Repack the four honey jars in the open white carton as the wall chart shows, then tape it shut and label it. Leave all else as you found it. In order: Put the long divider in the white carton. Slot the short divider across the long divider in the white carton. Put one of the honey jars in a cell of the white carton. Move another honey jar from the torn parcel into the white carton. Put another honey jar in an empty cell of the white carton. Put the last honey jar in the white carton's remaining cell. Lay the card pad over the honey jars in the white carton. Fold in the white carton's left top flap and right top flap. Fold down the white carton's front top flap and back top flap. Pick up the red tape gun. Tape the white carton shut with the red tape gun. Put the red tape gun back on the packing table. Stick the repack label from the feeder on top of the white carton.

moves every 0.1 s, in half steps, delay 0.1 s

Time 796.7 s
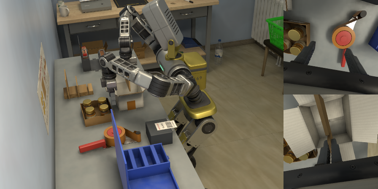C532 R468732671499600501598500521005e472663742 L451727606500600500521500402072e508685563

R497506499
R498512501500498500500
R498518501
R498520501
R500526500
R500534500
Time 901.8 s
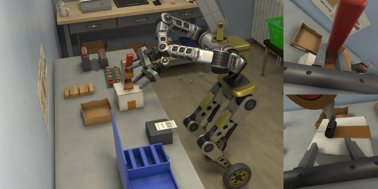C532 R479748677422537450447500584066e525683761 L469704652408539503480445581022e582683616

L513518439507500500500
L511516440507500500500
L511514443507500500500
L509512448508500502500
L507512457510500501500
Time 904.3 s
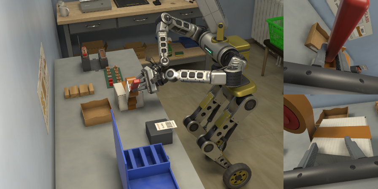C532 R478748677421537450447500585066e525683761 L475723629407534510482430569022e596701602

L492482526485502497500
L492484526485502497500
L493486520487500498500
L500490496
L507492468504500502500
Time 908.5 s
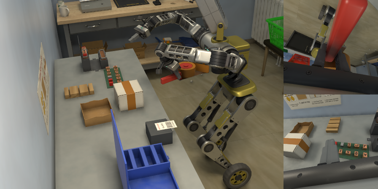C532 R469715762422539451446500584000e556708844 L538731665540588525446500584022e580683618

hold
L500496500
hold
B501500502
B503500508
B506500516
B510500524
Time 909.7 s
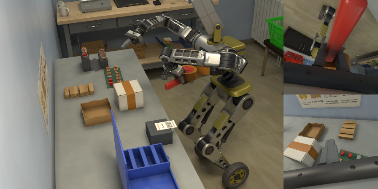C532 R457714734431539439433500574000e532708832 L541731649535588532433500574022e589683611

B525502565
B528502570
B529502574
R499500498 L502498499 B530502577
B531502579
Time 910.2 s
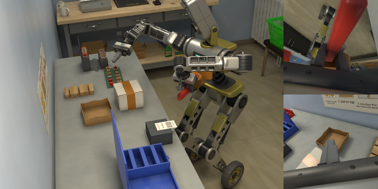C532 R447715680453539421414500551000e487707792 L552731624524588540414500551022e611683601

B532502580
B532503580
B531503580
B530502579
B530502577
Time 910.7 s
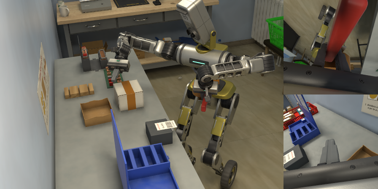C532 R453715628476539411403500526000e462707753 L569731604512588546403500526022e630683598

L498496501502500499500 B529502573
B527502569
B525501565
B523501560
R499500503 B521501554
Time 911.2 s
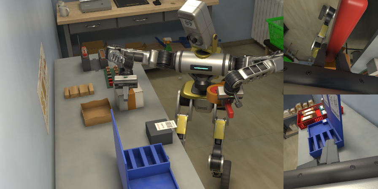C532 R471715582501539408400500499000e447707703 L590731590499588547400500499022e650683601

B519501547
B516501539
L498498501 B512500532
R499498503 B509500524
B506500516
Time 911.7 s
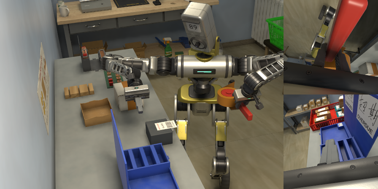C532 R489715557516539409402500482000e445707668 L605731584492588546402500482022e664683606

R497500502 B503500507
B501500499
L498496501 B501500492
B503500485
B504500477
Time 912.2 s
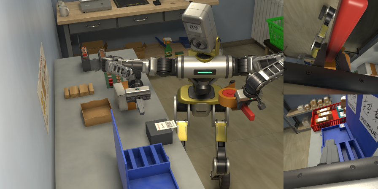C532 R488714556516539409402500483000e445708667 L604731583492588546402500483022e664683605

L497498499 B505500470
R498500501 B506500464
R498500501 B508500457
B509500451
B509499446
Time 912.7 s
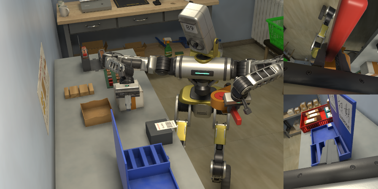C532 R469715568501539408400500498000e444708685 L588731575499588547400500498022e650683587

B510499441
R499500503 B511499436
B512499431
L498498501 B512499427
B513499424
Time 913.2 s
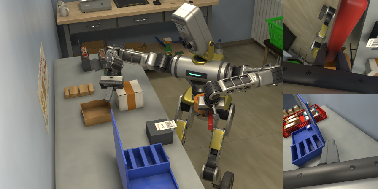C532 R445715589481539410402500521000e447708706 L563731570510588546402500521022e629683570

B513499422
B513499421
B514499419
B514499418
R498500501 B514499418
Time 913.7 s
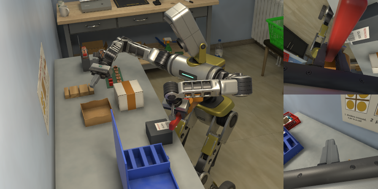C532 R422715626454539420413500549000e459708736 L528731572523588541413500549022e592683552

B514499419
B513499420
L500498500503500501500 B513499422
B513499425
B512500428
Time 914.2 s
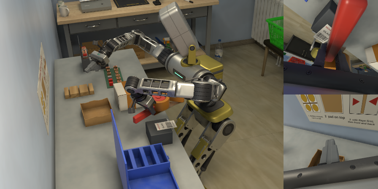C532 R411714668432539438432500574000e480708762 L496731584534588532432500574022e550683545

B511500432
B511499436
R499500498 B511499441
B509500446
L502496499 B508500452
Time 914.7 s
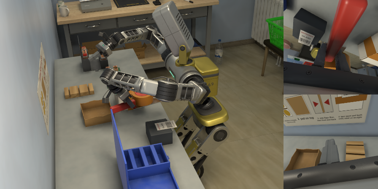C532 R412715703419539457453500588000e503708777 L473731601541588522453500588022e515683550

B507500458
R500500500 B506499464
B505500471
L502498499 B504500478
R501500497 B503500485
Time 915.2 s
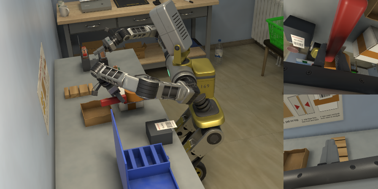C532 R417715722413539469466500594000e519708783 L463731612544588516466500594022e495683557

R498500497 B501500492
R499500498
hold
hold
L500498500501500497500
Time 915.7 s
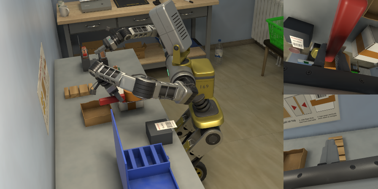C532 R417715725413539470468500595000e521708784 L461731614544588515468500595022e492683558

hold
hold
L492506491
L482516481502502499500
L467530464502504499500
L455542450501506497500
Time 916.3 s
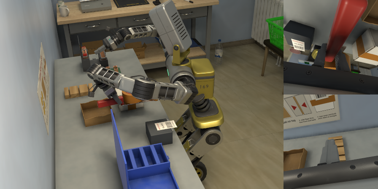C532 R417715725413539470468500595000e521708784 L458734611544588515469500595022e491684558

L446552439501506497500
L442556436502506499500
L441556435500506500500
L442556436499506498500
L444558440502506499500
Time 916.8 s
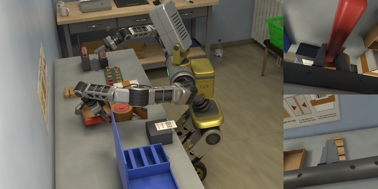C532 R417714725413539470468500595000e521708784 L443749593546588512475500597022e485694559

L450558446502506499500
L467558464
L485556483500502500500
L496550493
L499540498
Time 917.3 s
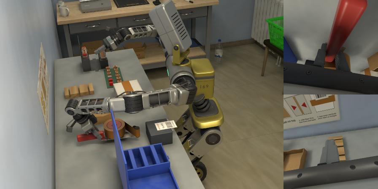C532 R417715725413539470468500595000e521708784 L434767583545588510478500598022e478706564

L500528500
L501518502
L501510502
L501504502
hold
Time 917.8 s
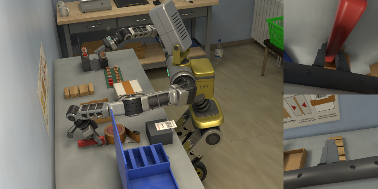C532 R417715725413539470468500595000e521708784 L434772583546588510478500598022e478709564

L500500500500500500500
hold
hold
L500502500498500501534
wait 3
L496492500
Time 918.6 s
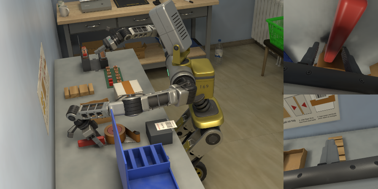C532 R417715725413539470468500595000e521708784 L434772583546588510478500598056e478709564

L490480499
L487458498
L489434497e497470515
L491428501502510503470e503462512
L495438507503526510500
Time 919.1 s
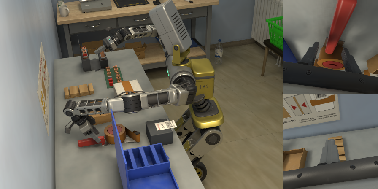C532 R417715725413539470468500595000e521708784 L431761583545589510479500598056e477703567

L498460513507544517500
L498480520509564523500
L496492525511578526500
L495496528512582528500
L494498526509582527500
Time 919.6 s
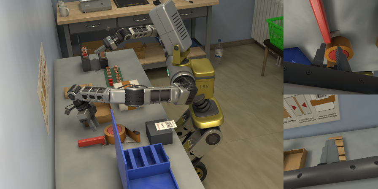C532 R417715725413539470468500595000e521708784 L430753587531595497528494596026e481697564

L493496527505580525500e518482483
L494494529501580522500e516480488
L496494530496582521500e513488490
L495496528489582518500e509492492
L493494527485582518500e507490496
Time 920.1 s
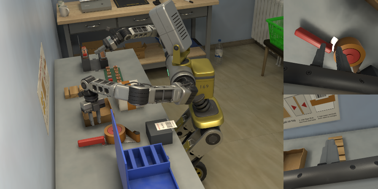C532 R417715725413539470468500595000e521708784 L429752595501599487588505547026e486692559

L494492529481582516500e506488499
L495492528476580514500e504490502
L495492528471578514500e502486508
L495492528468576512500
L495492528463574508500
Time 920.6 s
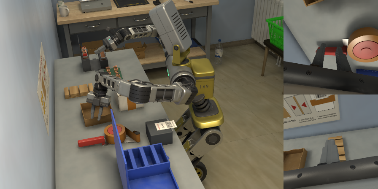C532 R417715725413539470468500595000e521708784 L427750603471593477593521469026e487689559

L494492529457572506500
L495490531454570508500
L496488530449568509500
L497488527443566505500e494470538
L495490528440562505500
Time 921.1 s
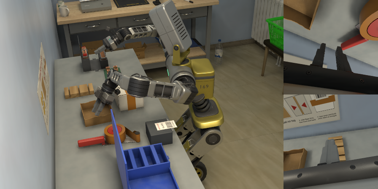C532 R417714725413539470468500595000e521708784 L426748611445578469548499413026e485685565

L496490530439558503500
L498488529436552500500
L498486529431548501500
L497488532429546502500
L499488531427542501500
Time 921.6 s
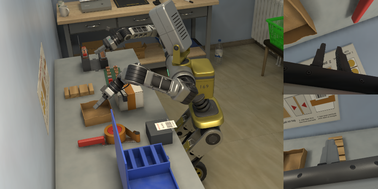C532 R417715725413539470468500595000e521708784 L425744620423552463496438421026e483676584

L499486531424538500500
L499486531424534500500
L499488531427532501500
L499490526439528503500
L499492519459518501500
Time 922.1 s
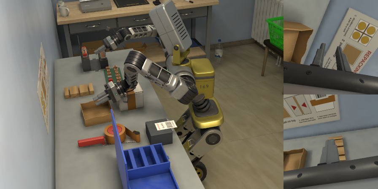C532 R417715725413539471468500595000e521708784 L425741628411527464479404479026e483672601

L501496509477510500500
hold
hold
hold
B498500502
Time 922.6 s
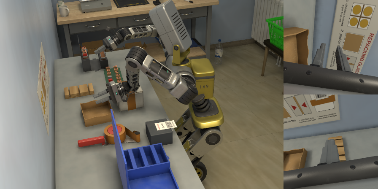C532 R417715725413539470468500595000e521708784 L425740630407519467479402502026e485671607

B490500506
B480500512
B469499519
B460499525
R502498499 B452499529
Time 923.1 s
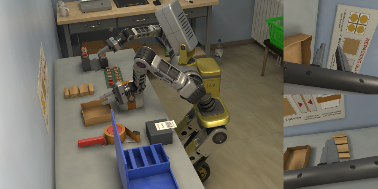C532 R425715719414539466464500593000e525708783 L436740625409519463479402501026e494671605

B446499533
R502500499 B440498537
L502500499 B437497539
B435497540
R500500500 B435498541
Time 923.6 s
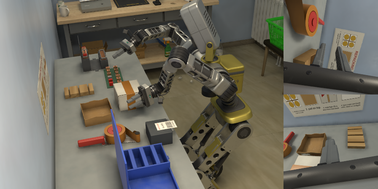C532 R452715703420539454450500586000e542708782 L478740612416519450479402497026e542671601

B436498540
B439498538
B444498535
B450498531
B458499526
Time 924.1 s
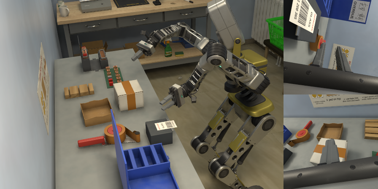C532 R477714693427539444439500579000e555708783 L515740606423519439480402495026e576671603

L498500501 B467499520
B477500514
R497502502 L497500502 B487500508
hold
L497502499
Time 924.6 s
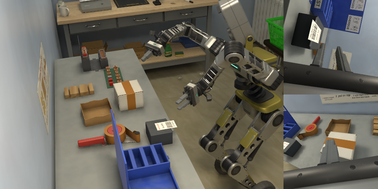C532 R489714690430539440434500575000e562708784 L532739605427519435480402493026e596671606

hold
hold
hold
hold
L499512498
L501528497
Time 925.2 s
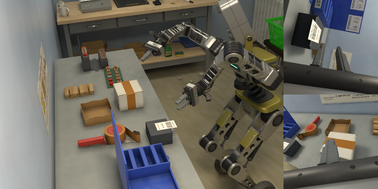C532 R489715690430539440434500575000e562708784 L531740605427519435480402493026e595671606

L500550496
L500566493500498500500e464554493
L500556496e467558480
L500536496e481540483
L501518497
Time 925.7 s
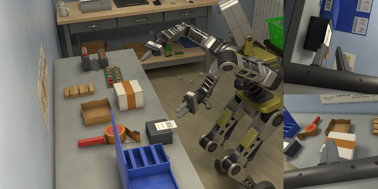C532 R489715690430539440434500575000e562708784 L531753604427519434480402493026e588681605

hold
hold
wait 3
L498500501
L497500499
hold
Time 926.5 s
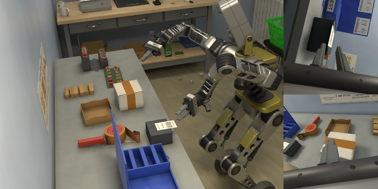C532 R489715690430539440434500575000e562708784 L531755603427519434480402493026e587684604

hold
hold
L491502489500498500500
L481506476
L477508472
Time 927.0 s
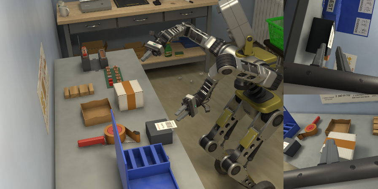C532 R489715690430539440434500575000e562708784 L529755602428519434480402493026e587684604

L476506475
L480504482e500510484
L487504489e500512479
L494502494
hold
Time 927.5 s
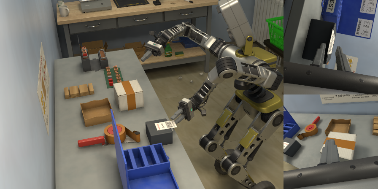C532 R489715690430539440434500575000e562708784 L524757596428519434480402493026e587686600

hold
L500500500500500500474
hold
hold
hold
hold
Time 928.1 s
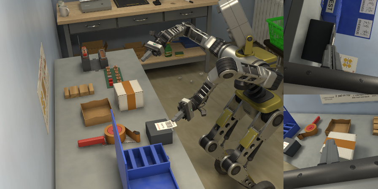C532 R489715690430539440434500575000e562708784 L524756596428519433480402493000e587687599

hold
R478514499508504486500 L501496502
R453532499520508470500 L501488502
R431546501529512458500 L501476502
R420554502534514448500 L504466502
